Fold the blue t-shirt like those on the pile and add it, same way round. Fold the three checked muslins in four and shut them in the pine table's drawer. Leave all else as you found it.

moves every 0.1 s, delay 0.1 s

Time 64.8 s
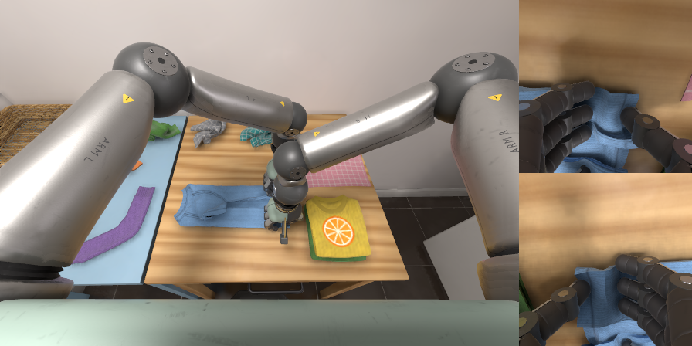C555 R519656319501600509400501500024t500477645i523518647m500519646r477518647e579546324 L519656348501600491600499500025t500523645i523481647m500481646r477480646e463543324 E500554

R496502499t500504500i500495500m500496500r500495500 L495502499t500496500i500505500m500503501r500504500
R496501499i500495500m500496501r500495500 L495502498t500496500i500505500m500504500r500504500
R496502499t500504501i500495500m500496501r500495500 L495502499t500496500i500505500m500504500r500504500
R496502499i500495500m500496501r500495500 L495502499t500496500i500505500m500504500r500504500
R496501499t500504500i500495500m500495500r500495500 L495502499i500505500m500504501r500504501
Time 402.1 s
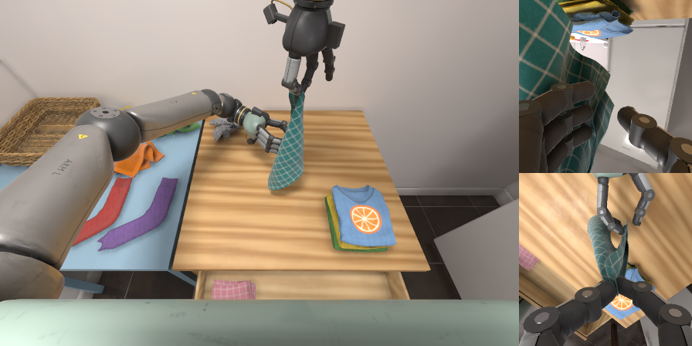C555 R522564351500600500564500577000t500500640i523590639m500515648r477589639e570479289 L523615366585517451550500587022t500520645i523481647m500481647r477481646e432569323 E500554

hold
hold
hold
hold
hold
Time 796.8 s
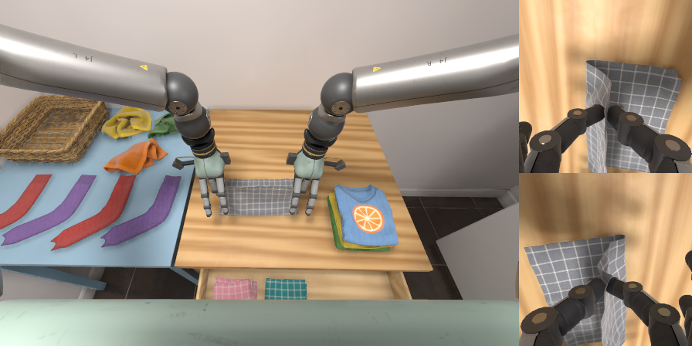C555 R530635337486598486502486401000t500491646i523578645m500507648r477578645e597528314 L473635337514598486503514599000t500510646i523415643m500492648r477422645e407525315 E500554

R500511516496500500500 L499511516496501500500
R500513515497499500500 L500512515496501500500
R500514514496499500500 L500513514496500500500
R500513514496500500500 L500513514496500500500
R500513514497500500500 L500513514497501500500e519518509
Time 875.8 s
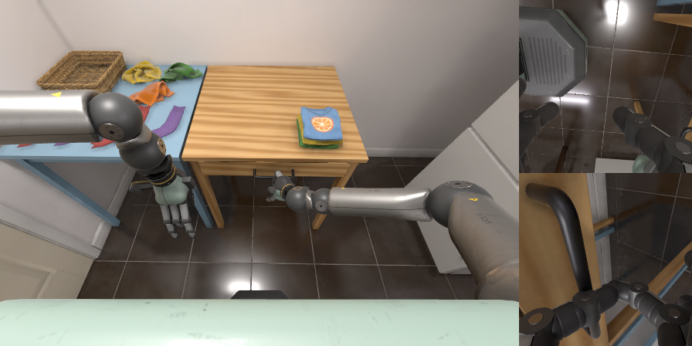C555 R516681373474565571500574433000t500502634i523577646m500509644r477577645e602595301 L453632320511599500501500600049t500516645i523423645m500449646r477423645e379539299 E500554

R499499511
R499500512
R499500512
R499500512501500500500
R499499511
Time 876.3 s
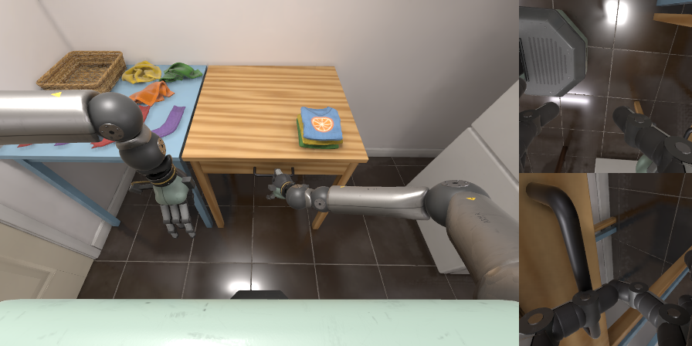C555 R516681376474564572500575433000t500502634i523577646m500509644r477577645e601596302 L453632320511599500501500600049t500516645i523423645m500449646r477423645e379539299 E500554

R499499511
R499499512
R499499512
R499499512501501500500
R499500512
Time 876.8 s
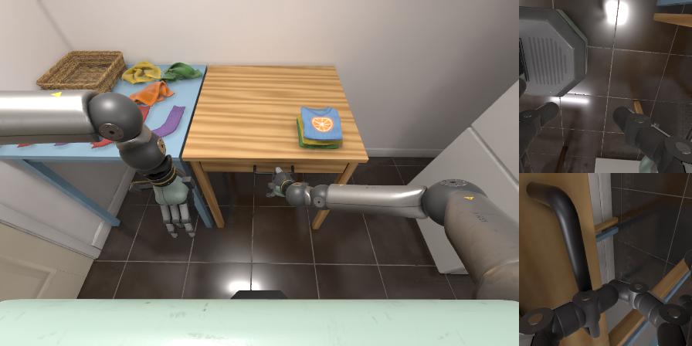C555 R516681378474564573500575434000t500502634i523577646m500509644r477577645e600596302 L453632320511599500501500600049t500516645i523423645m500449646r477423645e379539299 E500554

R499500513
R500500500
R499500500500500500500
hold
R500498502
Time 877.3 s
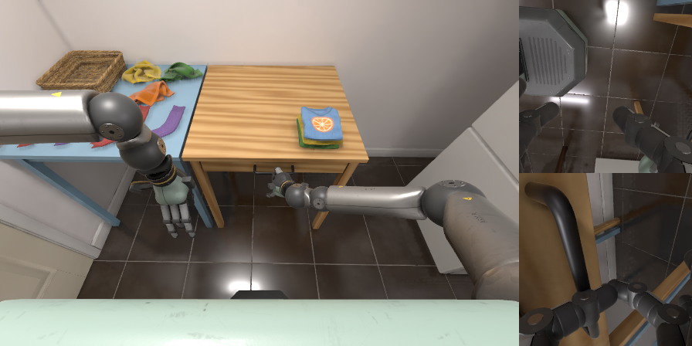C555 R516681378474563573500576435000t500501634i523577646m500508644r477577645e600596301 L453632320511599500501500600049t500516645i523423645m500449646r477423645e380539298 E500554

hold
hold
Ri500499500m500472482r500499500
Rt500502499i500496502m500479489r500493503
Rt500500499i500494502m500485494 Lt500509500i500481489m500516500r500481489
R500497495t500492502i500501500m500495499r500501500 Lt500523500i500480488m500514500r500479488
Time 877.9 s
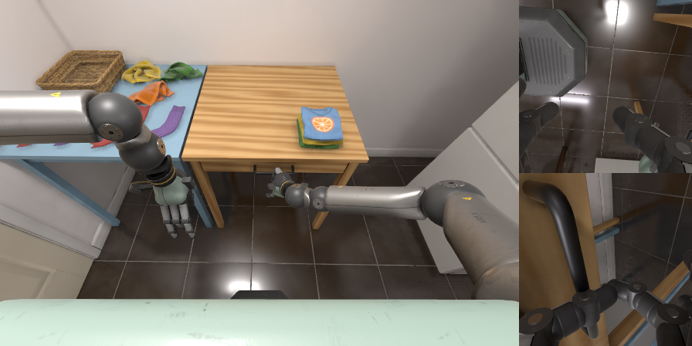C555 R516681378474563573500576435000t500501634i523576646m500508644r477576646e600596301 L453632320511599500501500600049t500516645i523423645m500449646r477423645e379539298 E500554

R500496487t500469508i500514493m500523506r500516492 Lt500525500i500483489m500508500
R500497480t500447508i500520490m500548506r500519490 Lt500523500i500489492m500497500r500489492
R501497478t500450506i500525484m500549503r500524485 Lt500517499m500491500r500494495
R505494481499500500500t500459502m500531498r500516489 Lt500515500i500495496m500489500r500496496
R509491485497501499500t500474499m500512496r500512491 Lt500512500m500489500
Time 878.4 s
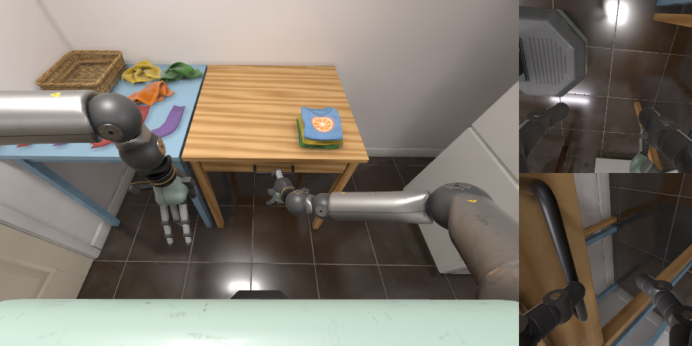C555 R516680370474563573500576435064t500463643i523593637m500545652r477591638e603596299 L453632320511599500501500600067t500542645i523399631m500458647r477399631e379539298 E500554

R511490486496501499500t500490500m500502498 Lm500493500
R512490486496501498500t500499500i500503497m500500498 Lr500496496
R512490485496501498500t500503501m500499499 Lr500496496
R511490485496501499500i500503497m500499499
R511490486496502499500
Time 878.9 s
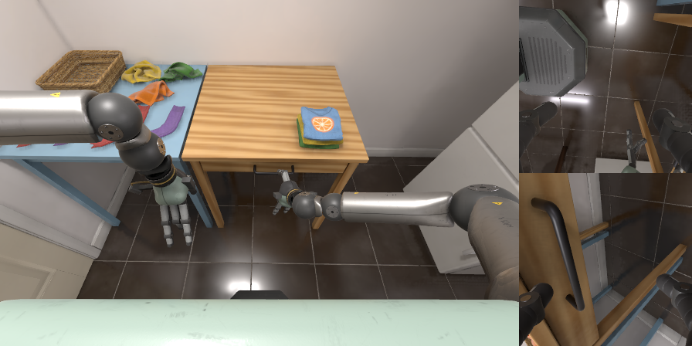C555 R521676363477568570500572430096t500442643i523600631m500555648r477602629e610592296 L453632320511599500501500600088t500554645i523397629m500448647r477401632e379539298 E500554

R511490486496501499500t500501501
R513490487496501499500m500499500
R514489490495501499500 Lr500496496
R515489491495501498500t500501500m500499499
R515489491496501498500
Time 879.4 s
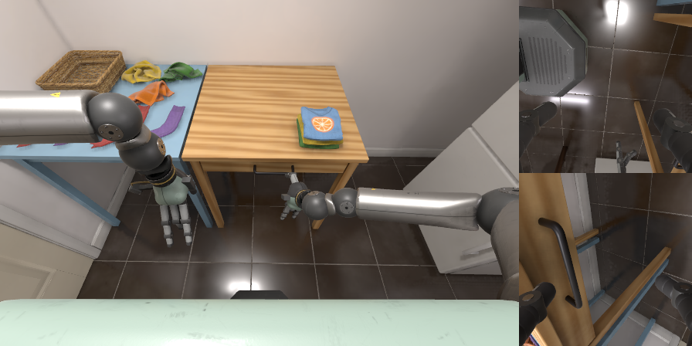C555 R529670355480574564500565424092t500444645i523600631m500554647r477602629e618588292 L453632320511599500501500600089t500554645i523397629m500447647r477401633e379539298 E500554

R515489490496501499500t500501500 Lr500496496
R515489490495501499500
R514489490495501499500
R514490491495501499500e507489499 Lr500496496
R515490491496501499500e507487499
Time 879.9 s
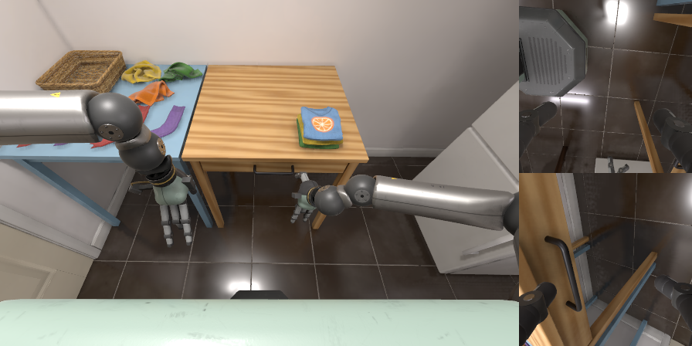C555 R536665351483580558500559419091t500445644i523600631m500553647r477602629e623583289 L453632320511599500501500600089t500554645i523397629m500447647r477402633e379539298 E500554

R515489491496501498500e506489499
R515489490495501498500
R514489491495501499500 Lr500496496
R509493494
R504497497499500499500
